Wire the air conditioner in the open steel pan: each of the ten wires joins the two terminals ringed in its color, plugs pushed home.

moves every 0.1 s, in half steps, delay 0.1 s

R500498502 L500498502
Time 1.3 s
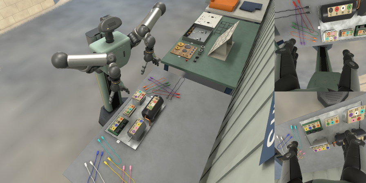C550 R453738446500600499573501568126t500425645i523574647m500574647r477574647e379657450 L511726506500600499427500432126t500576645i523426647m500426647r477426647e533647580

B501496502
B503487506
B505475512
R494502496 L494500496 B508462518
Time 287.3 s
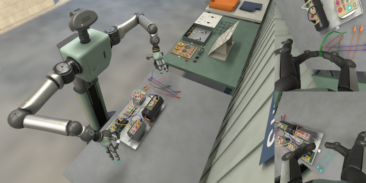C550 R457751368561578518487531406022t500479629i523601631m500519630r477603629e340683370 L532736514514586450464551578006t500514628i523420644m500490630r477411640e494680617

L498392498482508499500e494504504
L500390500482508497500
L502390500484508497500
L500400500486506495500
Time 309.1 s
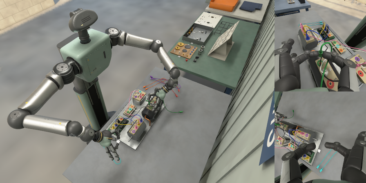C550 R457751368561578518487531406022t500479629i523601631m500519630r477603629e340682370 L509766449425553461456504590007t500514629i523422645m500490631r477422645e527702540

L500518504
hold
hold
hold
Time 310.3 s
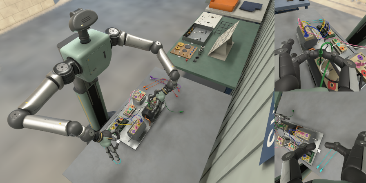C550 R457751368561578518487531406022t500479629i523601631m500519630r477603629e340682370 L509770449425554461457504590007t500514629i523422645m500490631r477422645e526703539

hold
hold
hold
hold
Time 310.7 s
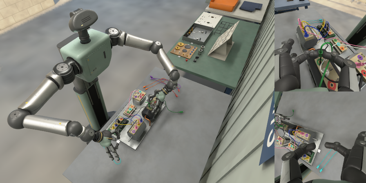C550 R457751368561578518487531406022t500479629i523601631m500519630r477603629e340682370 L509770449425554461457504590007t500514629i523422645m500490631r477422645e526703539

hold
hold
hold
hold
L504504498
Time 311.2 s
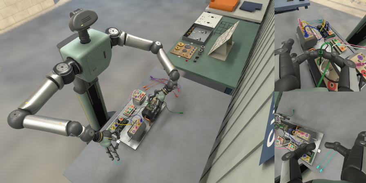C550 R457751368561578518487531406022t500479629i523601631m500519630r477603629e340682370 L509770449425554461457504590007t500514629i523422645m500490631r477422645e526703539

L508508492
L506506492
L504506496
L500510502
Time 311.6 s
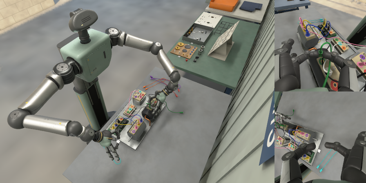C550 R457751367561578518487531406022t500479629i523601631m500519630r477603629e340682370 L511772447425554461457504590007t500514629i523422645m500490631r477422645e526703535

L498514504
L498514504
L498510502
L498508504t500493496m500512493
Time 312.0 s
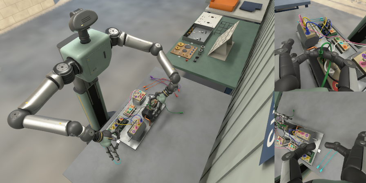C550 R457751368561578518487531406022t500479629i523601631m500519630r477603629e340682370 L511774447425554461457504590007t500514629i523422645m500490630r477422645e526704534

L498510504t500491495m500514492
Lt500490495m500516491
Lt500489494m500518489
Lt500488493m500519488
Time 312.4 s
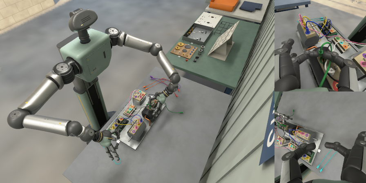C550 R457751368561578518487531406022t500479629i523601631m500519630r477603629e340682370 L511775447425554461456504590007t500514628i523422645m500490630r477422645e526704534

Lt500487492m500521486
Lt500484490i500499500m500524482r500499499
L498498502t500479485m500531473
L498492504t500478484m500532472
L498492502i500501500r500501500
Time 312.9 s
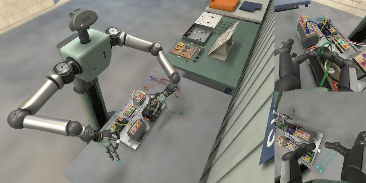C550 R457751368561578518487531406022t500479629i523601631m500519630r477603629e340683370 L511774447425554461457504590006t500513628i523421645m500489630r477422645e526704534

L500496504t500481486i500503501m500530476r500502501
L503498510t500484489i500506503m500526481r500506502
L505498514t500487492i500506502m500522486r500506503
L505498516t500489493i500503501m500519488r500503501
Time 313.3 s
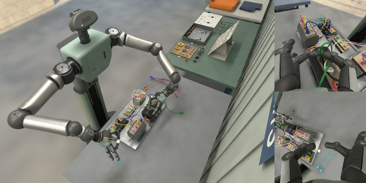C550 R457751367561578518487531406022t500479629i523601631m500519630r477603629e340683370 L511774448425554461456504590006t500513629i523425646m500489631r477425646e526704534

L505498516i500499500r500499500
L503498514i500496499r500497499
L501498510
L500502506
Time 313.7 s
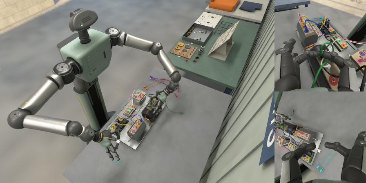C550 R457751368561578518487531406022t500479629i523601631m500519630r477603629e340682370 L513774450425554461456504590006t500513629i523424646m500489631r477425646e526704536

L500508504i500498499r500498499
L498512504
L498514504
L498514504t500487492m500522486
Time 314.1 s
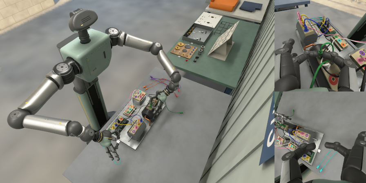C550 R457751368561578518487531406022t500479629i523601631m500519630r477603629e340682370 L513775451425554461456504590006t500513629i523423645m500489631r477423645e526704536

Lt500484490m500525482
Lt500482488m500528479
Lt500481486m500530475
Lt500479484m500532472
hold
L498500500t500481487m500530476
L498496502t500482488m500528479
L494494506t500483489m500526480
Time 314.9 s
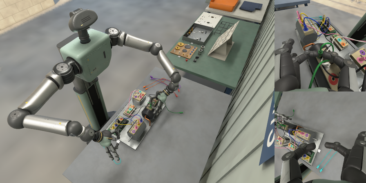C550 R457751368561578518487531406022t500479629i523601631m500519630r477603629e340683370 L513776451425554461456504590006t500513629i523422645m500489631r477423645e526704536

L493494510t500485490i500501500m500524483
L495496510t500489493i500503501m500519488r500503501
Lt500490494i500502501m500518489r500502501
Lt500489493i500500501m500520487r500501500
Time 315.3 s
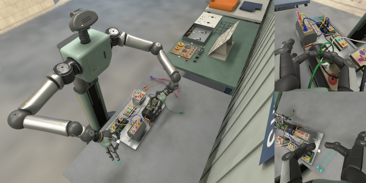C550 R457751367560578518487531406022t500479629i523601631m500519630r477603629e340683370 L512775451425554461457505590006t500513629i523424645m500489631r477423646e526705537

Lt500488492i500499500m500521486r500499499
Lt500486491i500499499m500524484r500498499
L496498506t500483488i500498499m500528479r500497499
L498498502t500479483m500533470
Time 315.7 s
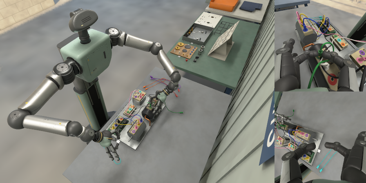C550 R457751367561578518487531406022t500479629i523601631m500519630r477603629e340682370 L512775451425554461457505590006t500513629i523424646m500489631r477424645e526705538

L500498498t500479484i500498499
L502498498t500489492i500492496m500522482r500493496
Lt500506498i500482489m500498496r500486492
Lt500519500i500482489m500482499r500481489
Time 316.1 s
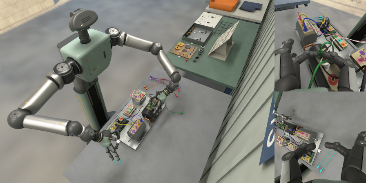C550 R457751368561578518487531406022t500479629i523601631m500519630r477603629e340682370 L513775451425554461457504590006t500513629i523420644m500489631r477421644e526704536

Lt500521501i500485489m500478500r500483489
Lt500521502i500490492m500480502r500488491
Lt500516501m500491501
Lt500512500m500498500
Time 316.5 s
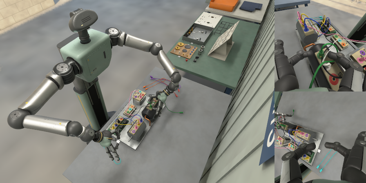C550 R457751367561578518487531406022t500479629i523601631m500519630r477603629e340682370 L513775450425554461457504590042t500530630i523401632m500471630r477400632e526704536

L496500504502498498500
L496502508507492488500t500504500
L499506512513488479500t500501500e505496546
L499506516515486475500t500498500
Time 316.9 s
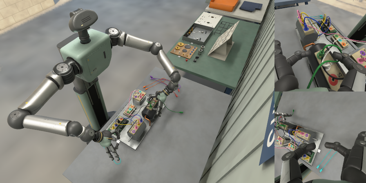C550 R457751367561578518487531406022t500479629i523601631m500519630r477603629e340682370 L512776451428558461455503589055t500541629i523398629m500469630r477398630e526705539

L499506514514486473500t500497501
L499506512516484473500t500496501
L499506512515486475500t500495501
L499510518509492485500t500495501
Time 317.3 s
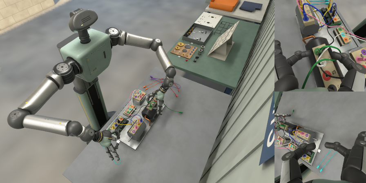C550 R457751368561578518487531406022t500479629i523601631m500519630r477603629e340682370 L513778453445574462445502584052t500538630i523398629m500469630r477398630e527703548

L499510520t500496501
L497508520t500497501
L495504518498500500500t500498501
L491502517
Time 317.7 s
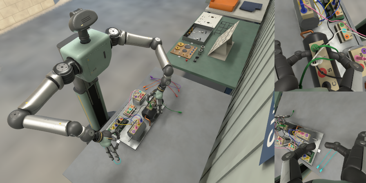C550 R457751367561578518487531406022t500479629i523601631m500519630r477603629e340682370 L513780456451579463442502582046t500532630i523398629m500469630r477398630e527703552

L491500515
L491500515
L491500513t500502500
hold
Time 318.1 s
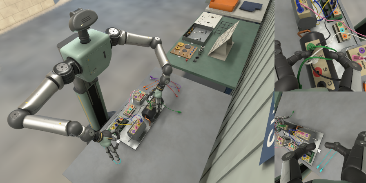C550 R457751368561578518487531406022t500479629i523601631m500519630r477603629e340682370 L511780459451579463442503582044t500530631i523398629m500469630r477398630e526704555

L498500504
L504498496t500503501m500500501
L509494487t500504501
L511492477
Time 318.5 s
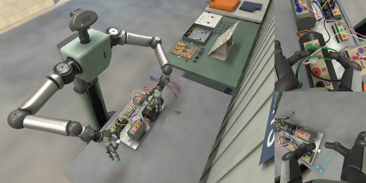C550 R457751368561578518487531406022t500479629i523601631m500519630r477603629e340682370 L511780458451579463442503582045t500531631i523398629m500469631r477398630e526704554

L508490473498502502500t500503500
L505488478493506510500
L499488484487512521500t500500499m500501500
L499490490484514527500t500495498m500504499
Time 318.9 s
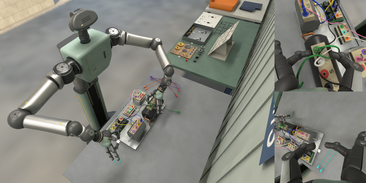C550 R457751367561578518487531406022t500479629i523601631m500519630r477603629e340682370 L513778453446575462445503583048t500535631i523398629m500469631r477398630e527704548

L500490494484514527500t500493498m500506499
L500490494482516527500t500490499m500508500
L500490492483514525500t500491499m500510500
L500494496491508515500t500490499m500505500
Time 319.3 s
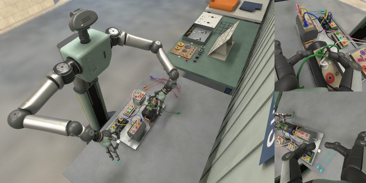C550 R457751368561578518487531406022t500479629i523601631m500519630r477603629e340682370 L513776451430560461453503588038t500529629i523398629m500474630r477398630e526705541

L500496500t500497500m500505500
Lt500499500m500504500
Lt500499500
Lt500497499
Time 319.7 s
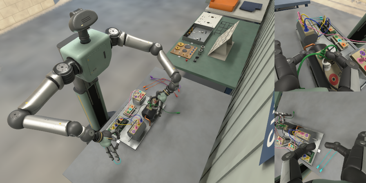C550 R457751368561578518487531406022t500479629i523601631m500519630r477603629e340682370 L513775450425553461456504590024t500523630i523398629m500482631r477398630e526705536

Lt500498499
L496502504t500494497i500503503m500511495r500501501
L492504504t500490494i500505505m500518490r500505504
Lt500486492i500506505m500522486r500508506
